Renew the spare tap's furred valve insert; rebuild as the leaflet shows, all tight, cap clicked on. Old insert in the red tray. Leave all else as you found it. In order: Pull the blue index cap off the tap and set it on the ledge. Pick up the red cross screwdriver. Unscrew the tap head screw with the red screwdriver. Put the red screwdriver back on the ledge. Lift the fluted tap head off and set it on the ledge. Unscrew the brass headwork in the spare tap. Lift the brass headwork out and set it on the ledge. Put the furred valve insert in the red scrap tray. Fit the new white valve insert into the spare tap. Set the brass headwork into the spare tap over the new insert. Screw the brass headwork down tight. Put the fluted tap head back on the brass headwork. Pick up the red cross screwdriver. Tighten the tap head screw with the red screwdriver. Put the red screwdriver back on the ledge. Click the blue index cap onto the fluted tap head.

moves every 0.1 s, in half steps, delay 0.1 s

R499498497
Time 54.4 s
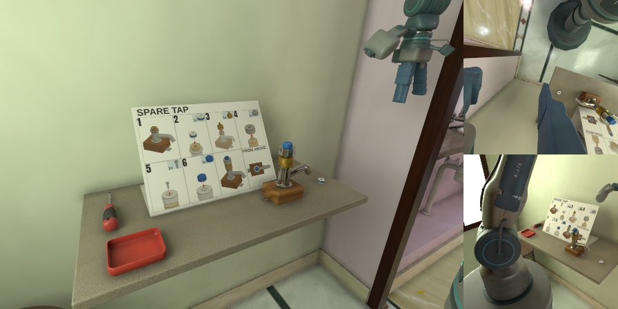C521 R625523426501600500413501451090e628406347

B500504500
B499514500
B499527500
B498540500
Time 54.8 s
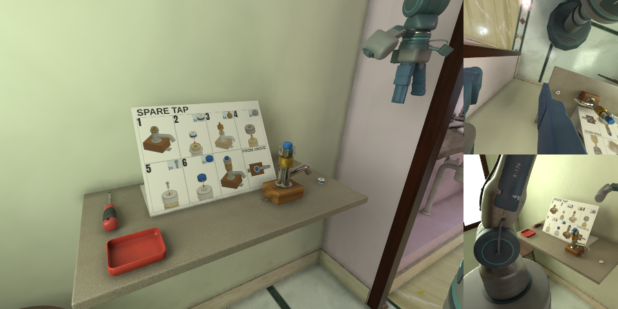C521 R623523424500600500413500451090e626406346

B498551500
B498559500
B498564501
B497565501
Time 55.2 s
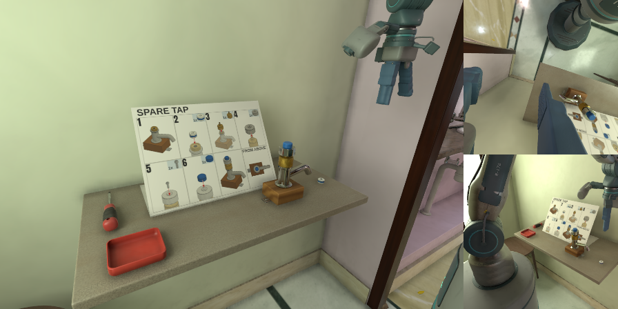C521 R603523412501600500413501451090e609406335

B497563500
B497558500
B498550500
B499539500
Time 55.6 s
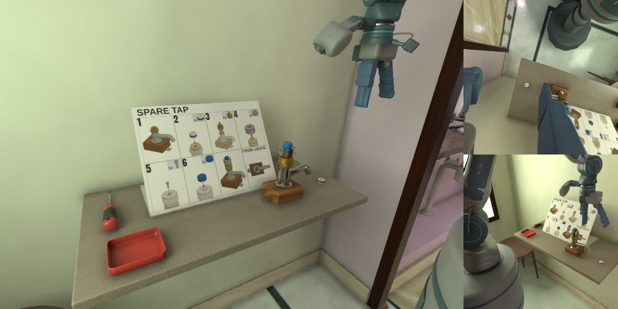C521 R582523399501600500413501451090e587406322

B499526500
R504498500 B499512500
hold
hold
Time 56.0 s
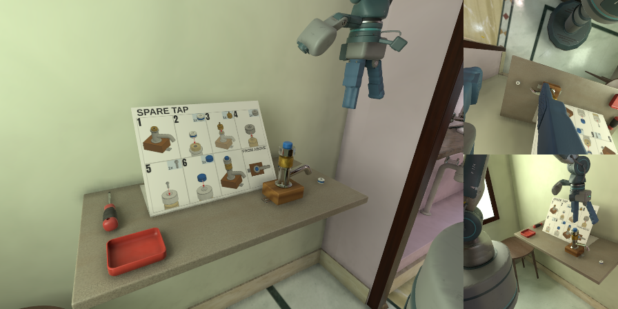C521 R574523394501600500413501451090e577406316

hold
hold
E501501
E515515
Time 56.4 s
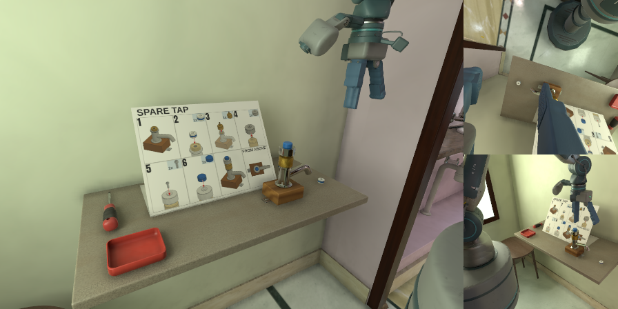C521 R574523394501600500413501451090e577406316

E541541
E576576
E608608
E630631
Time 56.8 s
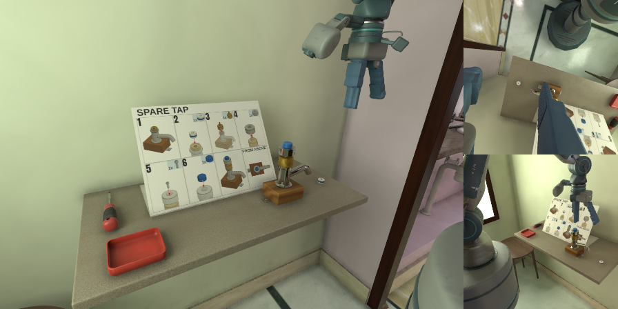C521 R574523394501600500413501451090e577406316

E639640
E633635
E613614
E581582
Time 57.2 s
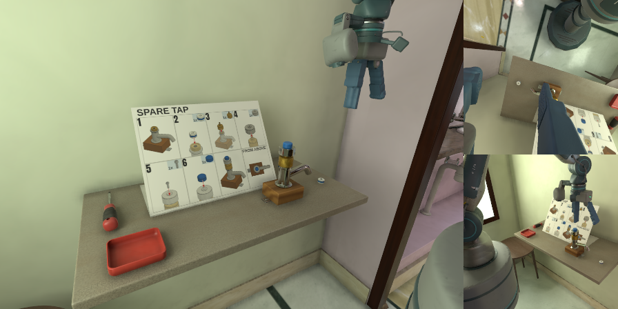C521 R574523394501600500413501451090e577406316

hold
hold
hold
hold
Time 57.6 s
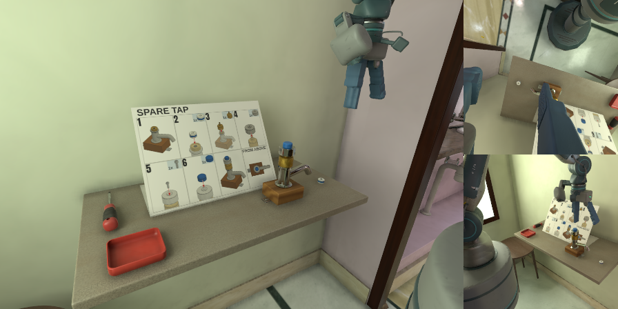C521 R574523394501600500413501451090e577406316

hold
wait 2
R481494501499486502460
R461496508497468505460
R432516515495448509460
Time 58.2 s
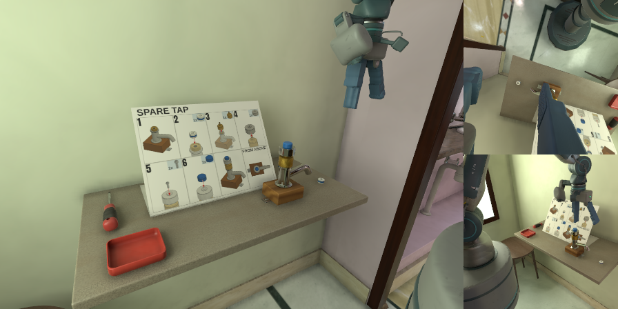C521 R573522395500600500414500448090e577406316

R414542520491432509500
R402560524489424509500
R402570523489422509500
R412576519491428508500
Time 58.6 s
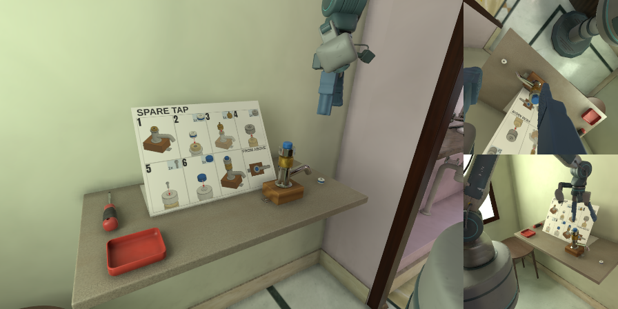C521 R557530399497600492446492416090e571412327

R424574514491438505460
R447562508493456504483
R468548506496474502500
R488524500500490502500
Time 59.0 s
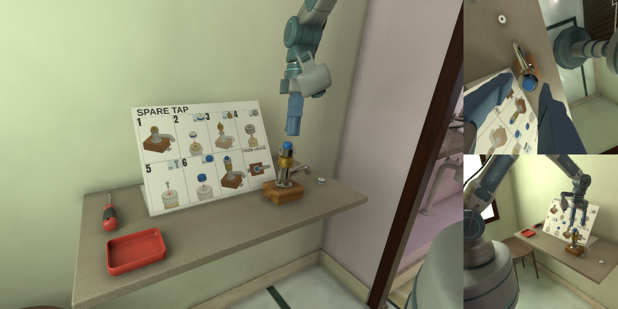C521 R541545403499598483488483402049e561425341

R498506498
hold
hold
hold
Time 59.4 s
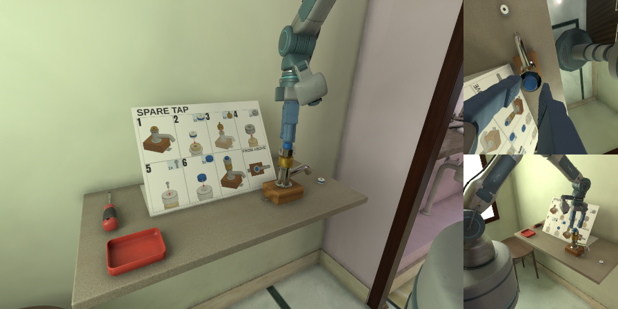C521 R540548404499598483493482402036e560427343

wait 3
R498494496
R498494494
hold
hold
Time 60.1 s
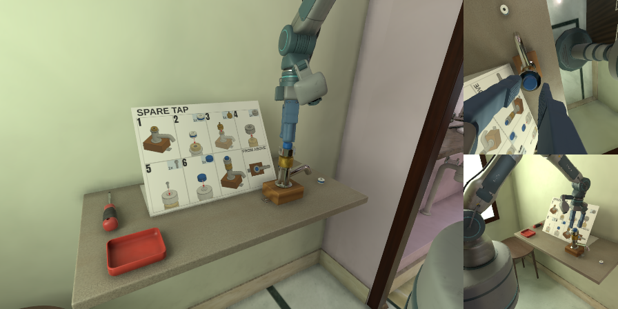C521 R540548403499598483492483402036e560426342

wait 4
R502502500
R506510502
R504518502
R502520500
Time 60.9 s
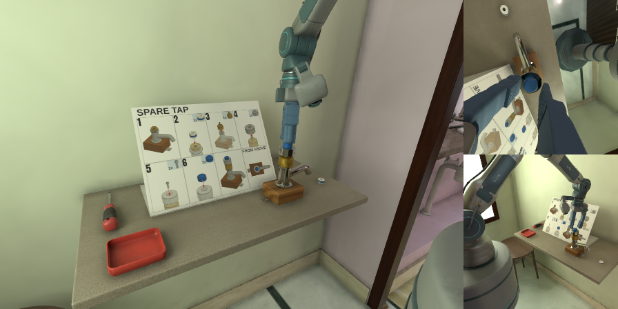C521 R541550404499598483492482402036e560427343

R500514500
R500508502
hold
hold
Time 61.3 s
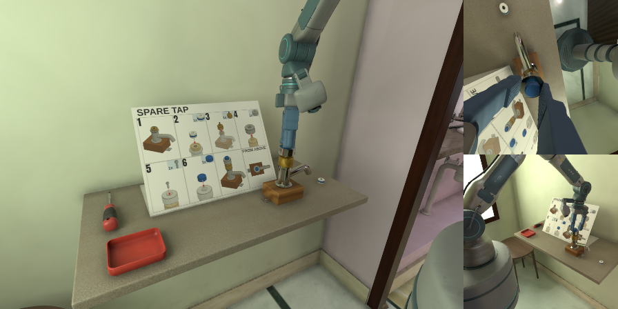C521 R541553405499598482492482402036e560429345

hold
R500496498500500500464
hold
R500498498
hold
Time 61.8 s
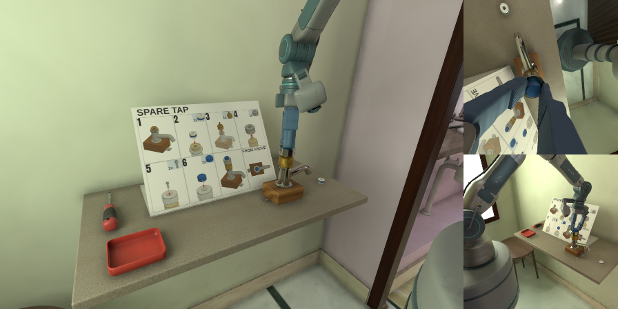C521 R541553405499598482492482402025e560429345

hold
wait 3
R500488496
R498476496502498500500
R490458492502490500500
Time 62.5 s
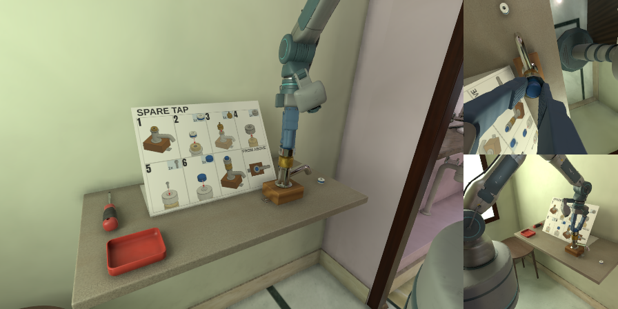C521 R541553405499598482492482402025e560429345

R476454484500480500500
R451478468500456500500
R430514452500432500500
R420550447500424500500
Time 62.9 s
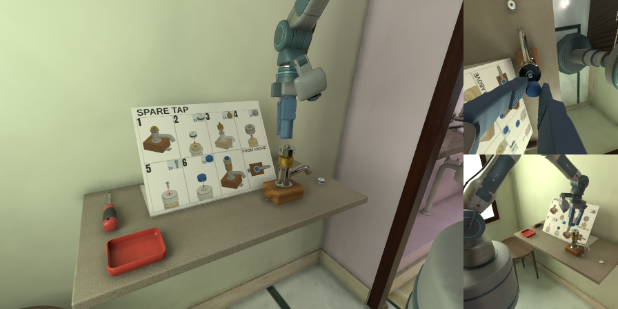C521 R536546402501599483509483402025e557425341

R424572449500428500500
R435590456500438500500
R443598462500446500500
R458606470502458501500
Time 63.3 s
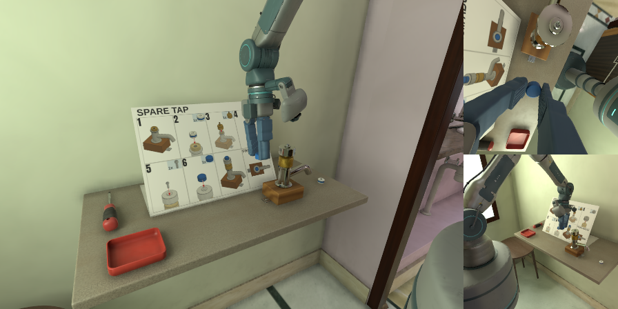C521 R520560392511598485556482419025e544431341

R469608477501468501500
R481600484501480502500
R488582491501488502500
R497558495
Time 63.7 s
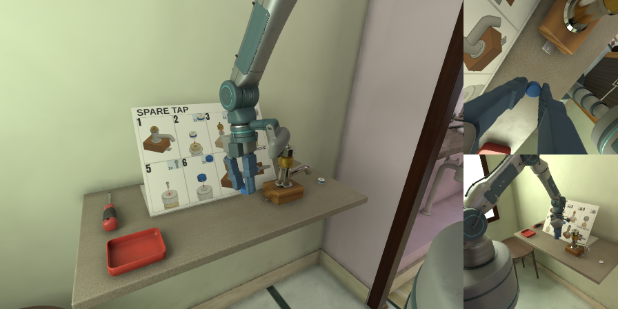C521 R513582387514598488574481436025e534444346

R501538497
R502524499
R502518499
R502510499
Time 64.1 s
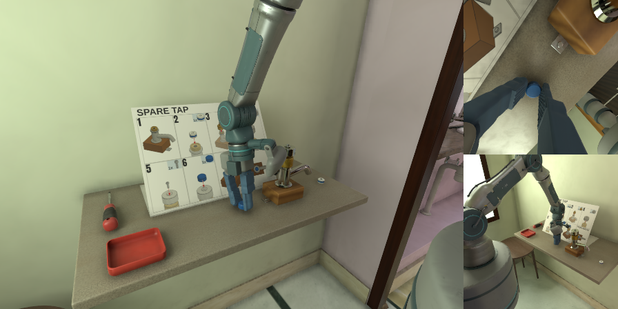C521 R512592387514598488576482437025e531450349

hold
hold
R502500499500500500510
R502500499500500500509
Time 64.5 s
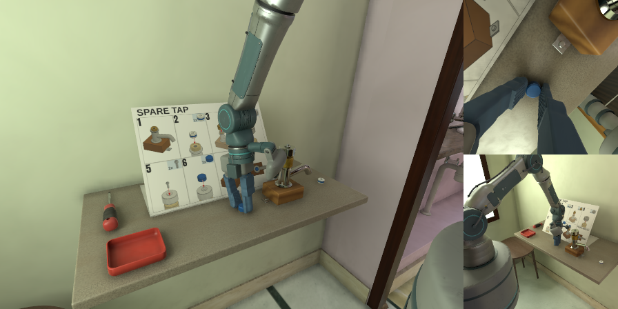C521 R512593387514598488576482437025e531451349

hold
hold
hold
hold
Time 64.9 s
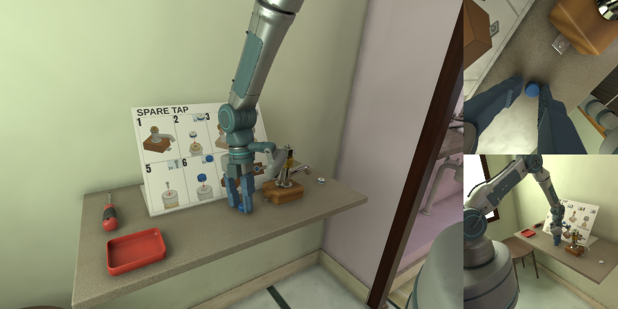C521 R512593387514598489576482437032e531451349

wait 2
R502488499
R499474496500498500513
R482452491499488498500
R457438486498478497500
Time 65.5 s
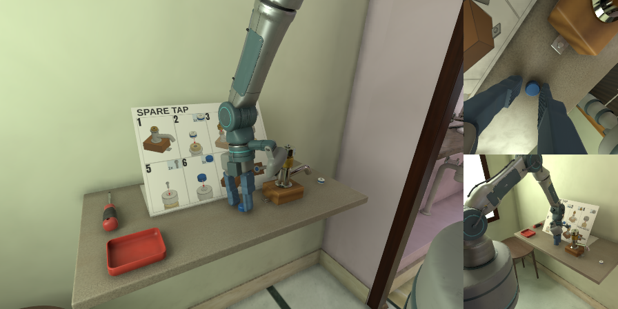C521 R512591387514598489576482437037e531450348

R423440483497464495500
R399452477497452495500
R388464473497446495500
R385470475498444494500
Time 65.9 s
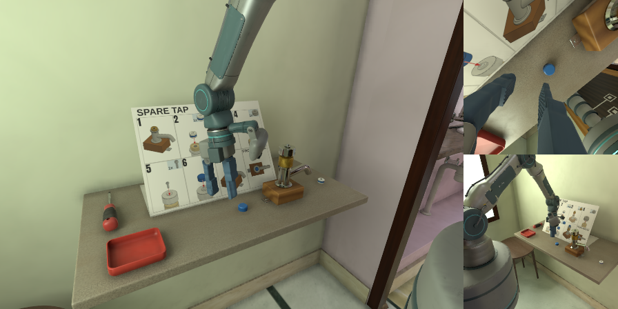C521 R498580384519598491588479458045e524446341

R385478476497444495500
R384484474497444494500
R384488476500444494500
R384492475501444494500
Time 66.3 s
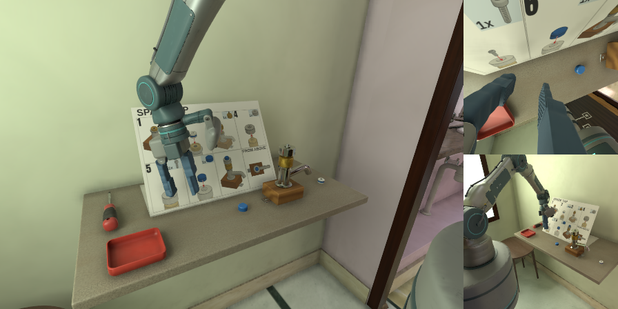C521 R473575379526597499596474496045e510452332

R384498476501442494500
R385506477504442495500
R392516477503446497500
R403526479504452498500
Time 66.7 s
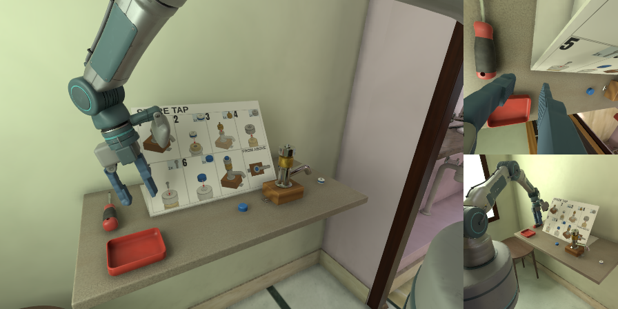C521 R448575374530595511588468535045e497464323

R432534487503466500500
R463534494503480500500
R487520499
hold
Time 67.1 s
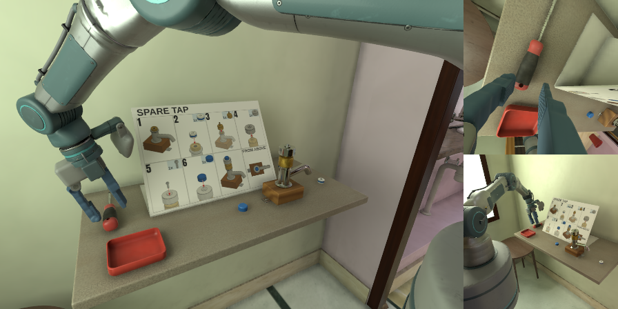C521 R432582371528594520575465556045e490479318

hold
hold
hold
hold
R506498500
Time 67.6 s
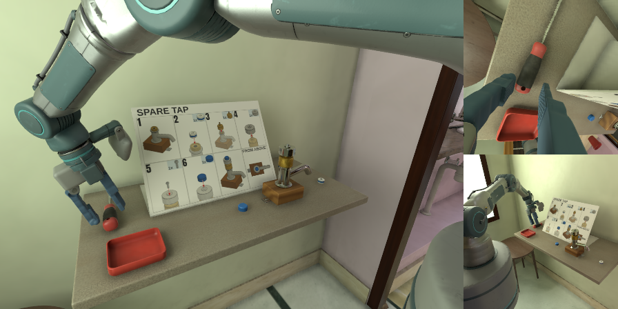C521 R432583371527594521575466557045e490480318

R507498502
hold
hold
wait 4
R503510500499518501500
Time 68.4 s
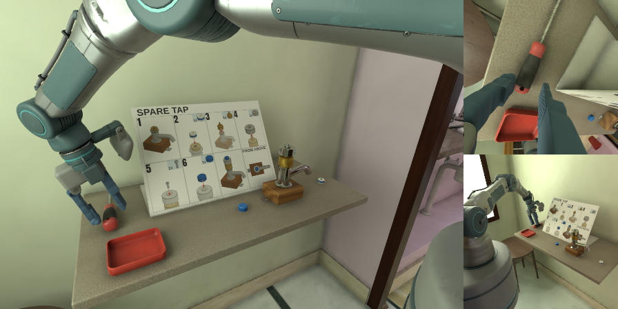C521 R432583371527594521575466556045e490479318

R503524500499532501500
R504540499500526500500
R503542497
R499532494
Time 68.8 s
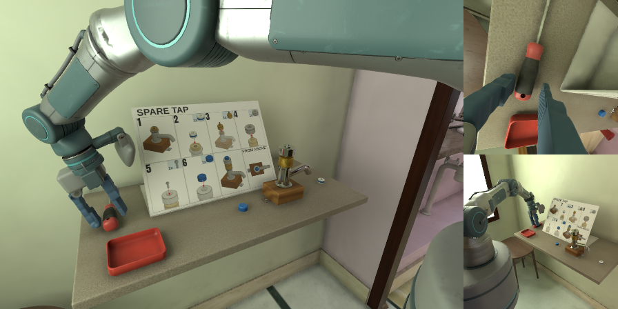C521 R432588372530594516583466545045e489488320

R498518496500500500460
R501518496498500499460
R502516497501500498460
R509514502502500497461
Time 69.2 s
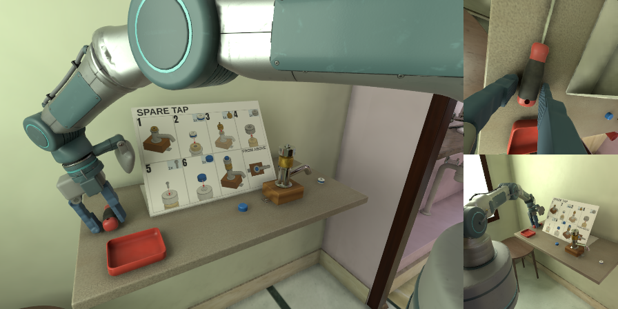C521 R431591371528595515584468544039e489493320

R512510501
hold
hold
hold
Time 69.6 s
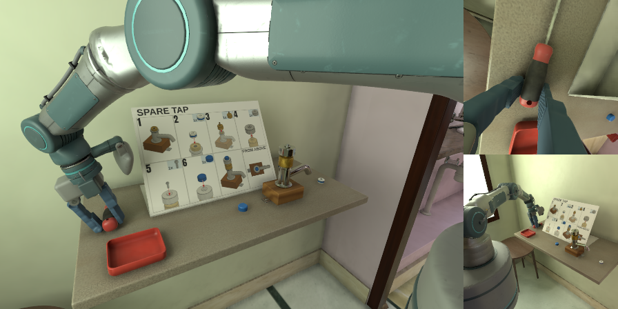C521 R430591370528595516583468545031e489492320

R512500501
R510488500
R505464494499506502500
R498438480494512511500
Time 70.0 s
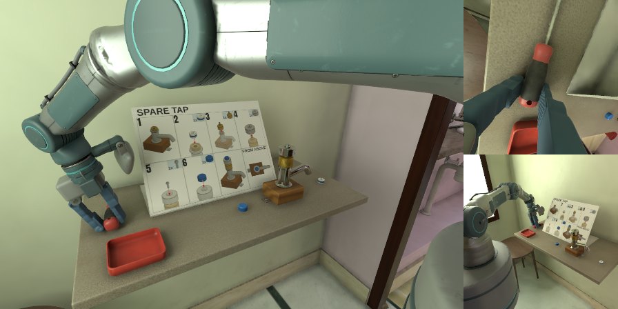C521 R431591371530594515583466544031e489492320

R493422452489526524500
R493420429483540535500
R490422418481550540500
R486430420482556542500
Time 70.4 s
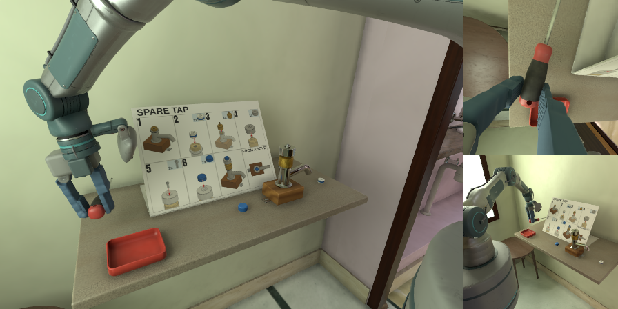C521 R429576360513599503595486527032e492470319

R484436431482560541500
R481438443485562538500
R477438458487564538500
R479438469490566538500
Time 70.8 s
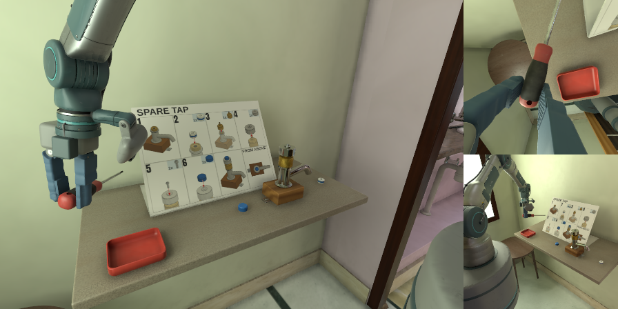C521 R426564347483598493597516484032e502446315

R492438482495566537500
R513442489503564534500
R545454492515556531500
R573468492525548526500
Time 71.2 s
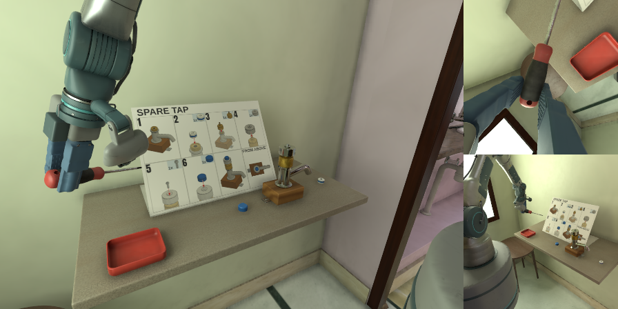C521 R425552343457590507572539443031e512430308

R594474504535544524500
R601474522538546526500
R590470549534552529500
R564456572524560533500
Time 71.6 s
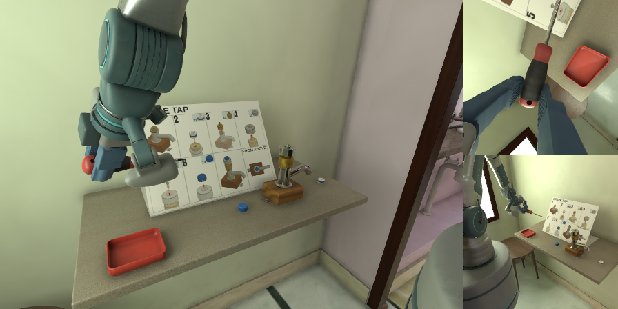C521 R443546345448575542541565436031e521418298

R545448587518562535500
R540444590517562536500
R546442592517564538500
R552440595517564538500
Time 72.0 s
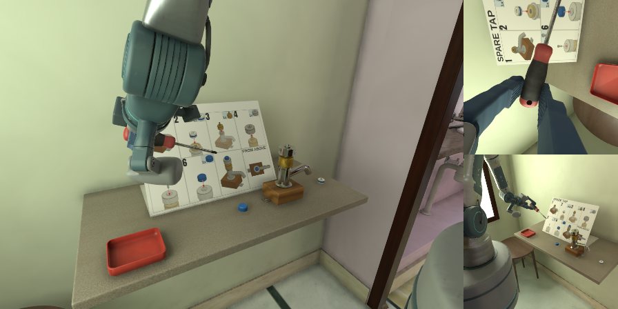C521 R453536363457555571493577436031e522417298

R561440595519562536500
R569442594521562534500
R578444590523562534500
R586446587523562533500
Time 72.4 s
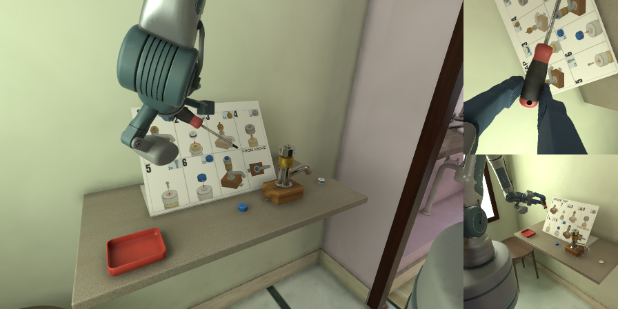C521 R466524382482536591449576460031e521419301

R590448580525560531500
R598450575525560531500
R603452569527562529500
R606454562528562529500
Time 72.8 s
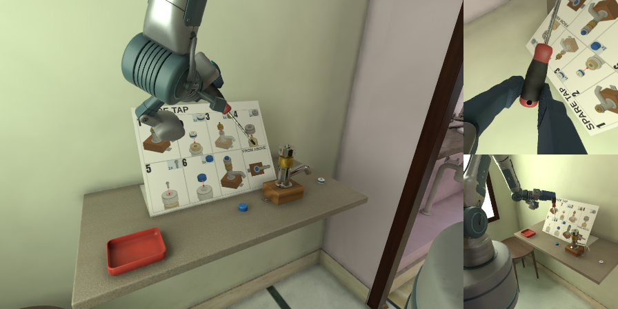C521 R486514398516520597424564500031e520422307

R609460555529564526500
R612462548530564526500
R613468541531564523500
R611472533532564522500
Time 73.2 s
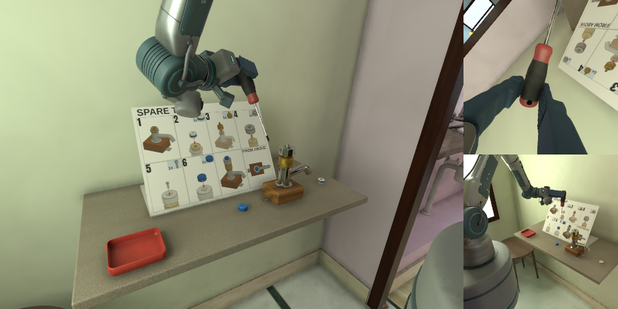C521 R508506409556508583424544547031e520427316

R607476525531564521500
R602482518531564520500
R597490513531566517500
R589498506530566515500
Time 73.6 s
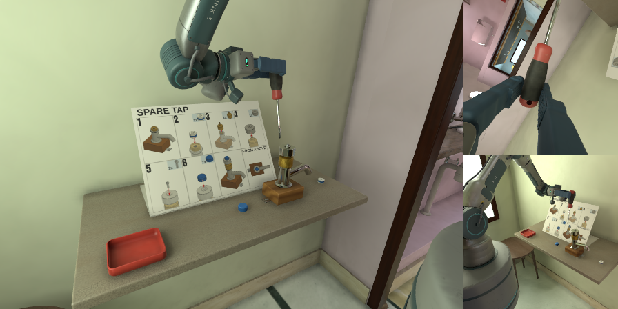C521 R530501413586504550450520584031e522434328

R572506499526558513500
R551512493520546509500
R526510492511526504500
R509504496504510501500
